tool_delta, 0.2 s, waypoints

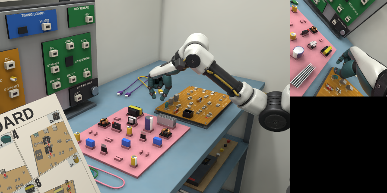R 58 415 966, -3 100 9, -92 -6 38, 5, tips 15 33 124, 15 61 126, 7 44 68, -10 41 61, -22 40 56. Base. Camera 489, 1 40 92, 100 -3 0

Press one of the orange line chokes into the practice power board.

R520514499499497481501t500500501i500499500m499500504r500499504l501499502 B500500500
